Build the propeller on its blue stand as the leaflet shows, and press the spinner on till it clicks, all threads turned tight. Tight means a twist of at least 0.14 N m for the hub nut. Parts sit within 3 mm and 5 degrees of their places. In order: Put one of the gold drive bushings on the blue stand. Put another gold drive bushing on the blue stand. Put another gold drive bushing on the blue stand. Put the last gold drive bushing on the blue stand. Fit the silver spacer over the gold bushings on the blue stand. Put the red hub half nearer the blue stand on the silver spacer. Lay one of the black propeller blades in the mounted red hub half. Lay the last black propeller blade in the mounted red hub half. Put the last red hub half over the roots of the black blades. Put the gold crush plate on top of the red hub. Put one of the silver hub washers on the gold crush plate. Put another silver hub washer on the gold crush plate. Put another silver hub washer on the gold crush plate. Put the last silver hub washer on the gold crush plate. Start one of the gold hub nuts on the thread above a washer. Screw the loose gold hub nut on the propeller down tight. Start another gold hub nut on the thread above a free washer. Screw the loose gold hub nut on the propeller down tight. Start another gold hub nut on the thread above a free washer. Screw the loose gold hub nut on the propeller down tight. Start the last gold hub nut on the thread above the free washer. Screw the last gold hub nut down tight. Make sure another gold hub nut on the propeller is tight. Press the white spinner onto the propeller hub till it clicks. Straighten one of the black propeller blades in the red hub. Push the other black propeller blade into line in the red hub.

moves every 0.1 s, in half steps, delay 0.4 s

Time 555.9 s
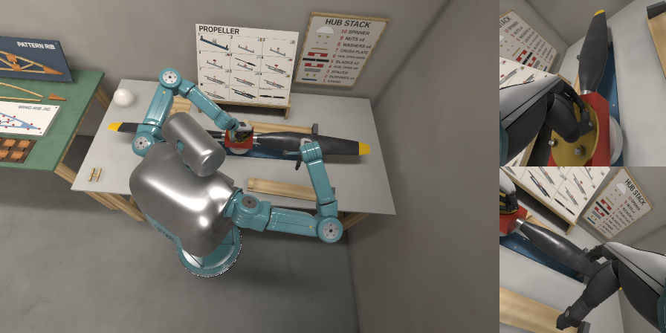C562 R565726387500600500533500594096t515478618i521615618m504617620e577713303 L503756431500600501409500458002t518466606i519443607m507455563e422685455

L501502498500566500500e501538510
L501504498500572500500
L501502498500578500500
L501504496498586501500
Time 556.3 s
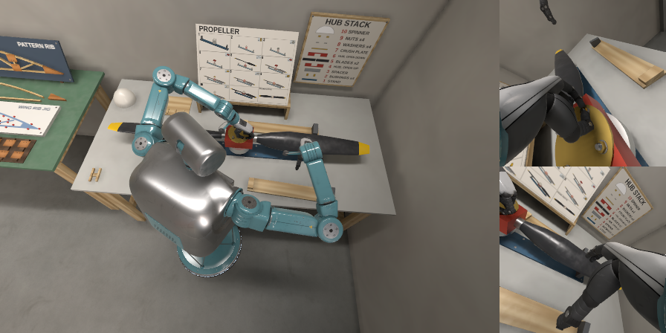C562 R565726387500600500533500594096t515478618i521615618m504617620e577712303 L504756431500600501401500515002t518466606i519443608m507455563e415684456

L501504496498596501500e560548490
L499504496500604500500
L499504496501608502500
L497504497501610502500e600516457
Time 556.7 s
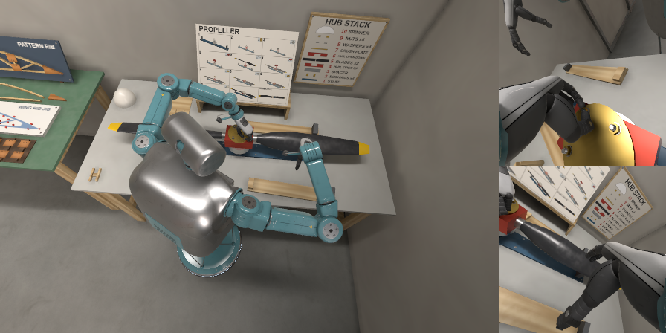C562 R565726387500600500533500594096t515478618i521615618m504617620e577712303 L504756431500600501423500564002t519466606i520443608m507455563e416695458

L497504497501610502500
L497502497501598502500
L498502499501578502500e559498455
L498502499500552500500
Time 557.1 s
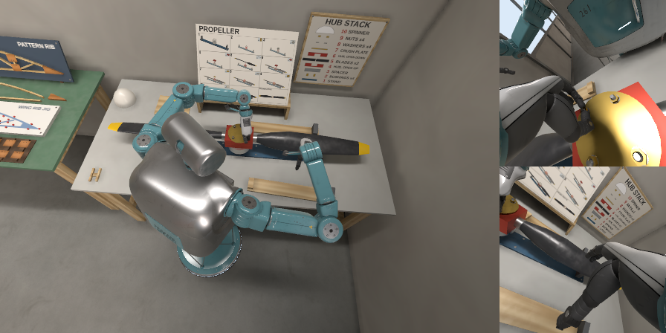C562 R565726387500600500533500594096t515478618i521615618m504617620e577712303 L504756430501600500489500599002t519466606i520443608m507455563e432704454

L498502499500524500500
hold
L500502500502502501500
hold
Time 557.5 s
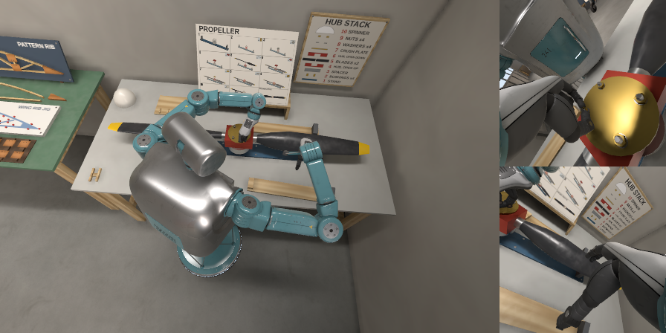C562 R565726387500600500533500594096t515478618i521615618m504617620e577713303 L503756430500600499551500586002t519466606i520443608m507455563e449704444

hold
L500502500500498500500t500495498i500505497
L500502500500496500500t500499500i500501500
L500502500500494500500t500501500i500499500
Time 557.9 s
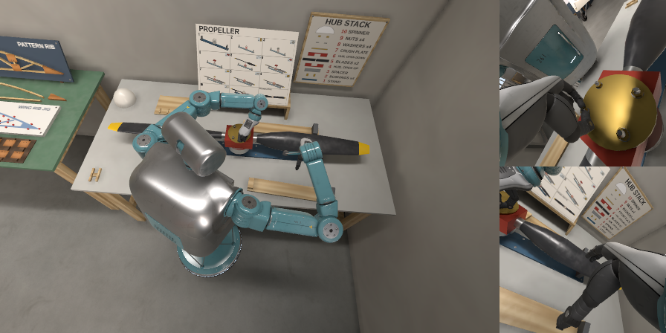C562 R565726387500600500533500594096t515478618i521615618m504617620e577712303 L503756430500600499557500582002t519466606i520443608m507455563e452704442

L500502500500490500500t500502500i500498500
L500502500500484500500t500503501i500498500
L500502500500476500500t500503501i500497500
L501500502500456500500t500503500e466498525
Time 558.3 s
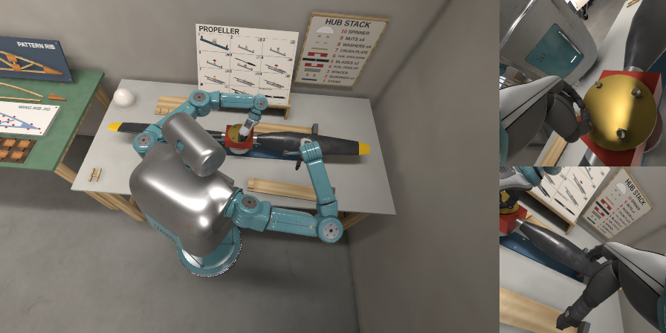C562 R565726387500600500533500594096t515478618i521615618m504617620e577712303 L503756430500600500555500583003t519466606i519443608m507455563e452704442

L501500502500434500500t500501499i500497500m500501504
L501500502500408500500t499499499i499498500m500502507e421496549
L501500502500390500500m500502507
L499498504499382498500t499499500m500500506e392480545
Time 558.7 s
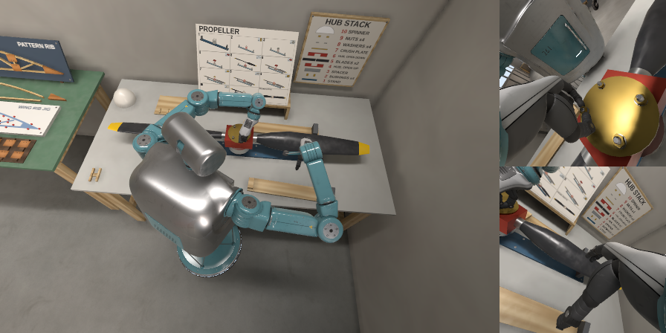C562 R565726387500600500533500594096t515478618i521615618m504617620e577712303 L504756430500600500542500591007t519470607i519440608m507455563e449705444

L499498504499382498500m500499504
L499498502499394498500m499499503e418454519
L500498500497408497500e447432504
L501498502499418498500m500500501
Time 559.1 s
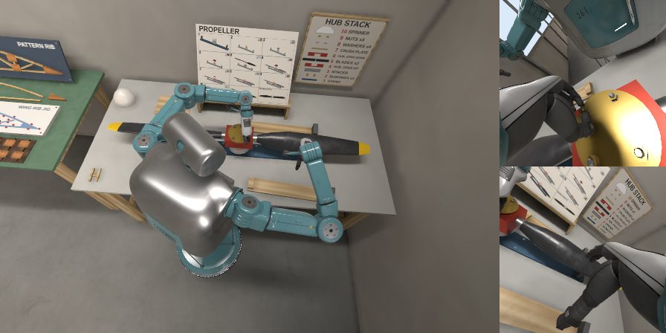C562 R565726387500600500533500594096t515478618i521615618m504617620e577713303 L504757430499600501473499596007t518469606i518437608m507457570e434704454

L499498502499428498500
L498500499499438498500
L498500499498442501500e504460486
L498500499498440501500e501508502
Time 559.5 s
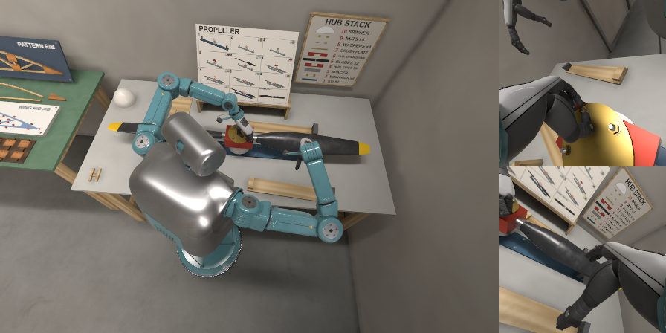C562 R565726387500600500533500594096t515478618i521615618m504617620e577712303 L504756431500600501418499558008t518469606i518437608m506456573e417693458

L498500501500428500500e501548516
L501500504502416499500e517558514
L501498504501404498500
L500498500499392498500
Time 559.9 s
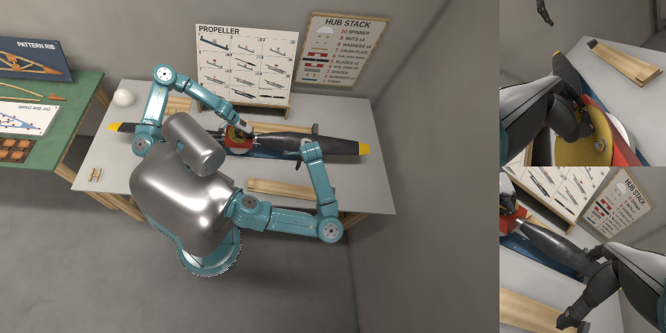C562 R565726387500600500533500594096t515478618i521615618m504617620e577712303 L503756431499600500400499507008t518469606i518437608m506456574e416679454

L498500499500384500500e596498467
L498500499501380502500
L499500498502380501500e601496448
L499502496501380502500e594502444
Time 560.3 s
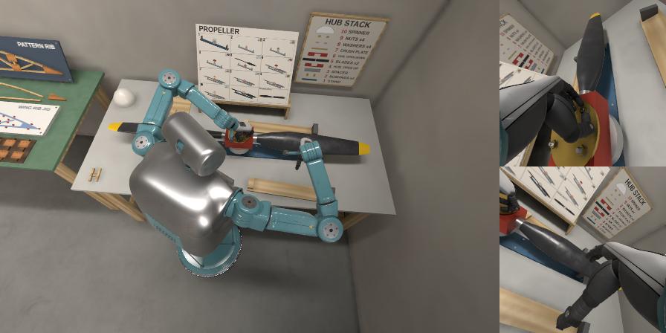C562 R565725387500600500533500594096t515478618i521615618m504617620e577712303 L503756431500600500416500446008t518469606i518437608m507456574e420688456

L497500497501392502500e574498448
L499500496501416502500e552498459
L499498498501444502500
L499500498501474502500
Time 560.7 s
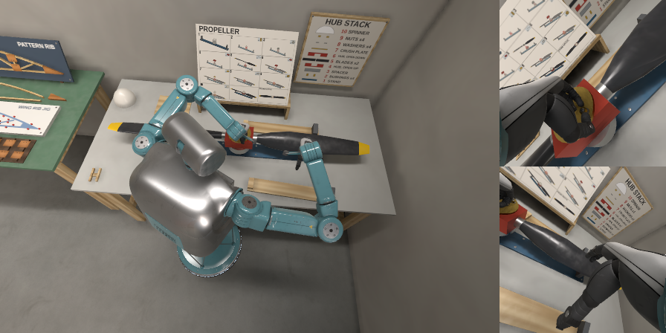C562 R565726387500600500533500594096t515478618i521615618m504617620e577713303 L503756431501600499478500403008t518469606i518437608m507456574e440688448

hold
hold
L499502498t500498500i500502500
Lt500495500i500505500
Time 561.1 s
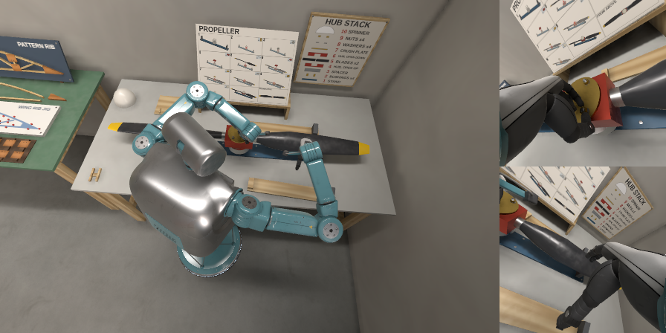C562 R565726387500600500533500594096t515478618i521615618m504617620e577713303 L502756431500600500542500409008t518469606i518437608m507456574e452688440

Li500505500
L500500500498502501500i501505500
L500500500498506501500t500501499i500501499
L500500500500510500500t500498498i501504497m500500499e494490502
L500500500500516500500t500494496i501507495m500500497e493476498
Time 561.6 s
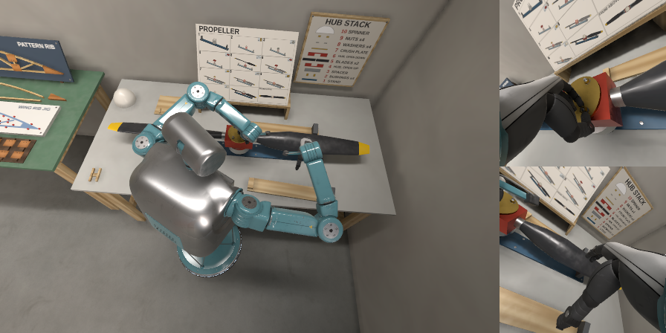C562 R565726387500600500533500594096t515478618i521615618m504617620e577713303 L502756430500600500543500410005t518468606i518439608m507456574e452689439

L500500500500524500500t501492496i502508495
L500498500500544500500t501492496i502509496m500500497
L501500502500566500500m500500497
L501498502500590500500t501493497m500500497
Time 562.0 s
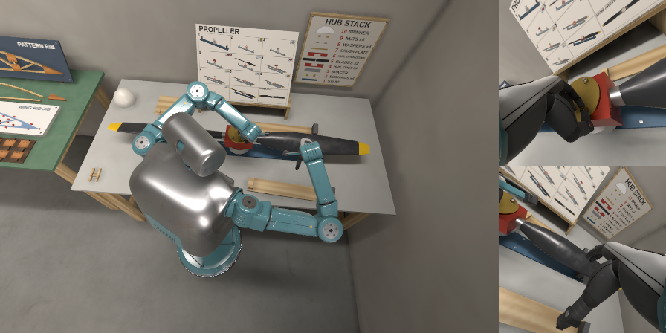C562 R565726387500600500533500594096t515478618i521615618m504617620e577713303 L502756430500600500539500408003t518467606i518441608m507456574e452688440

L502498501500608500500m500500497
L502500501499618498500m500500497
L502500501498618499500e399504547
L504500499498616501500m500500497
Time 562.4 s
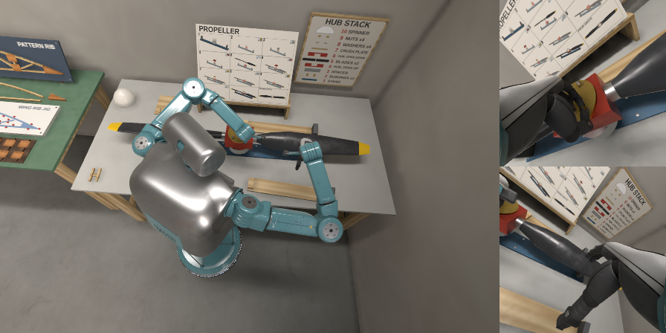C562 R565726387500600500533500594096t515478618i521615618m504617620e577713303 L502757431499600500508500400001t518465605i519443607m507456570e447684442

L504500499500612500500e420506526
L501500498500598500500
L501500498500580500500m500499498
L501500498498570501500
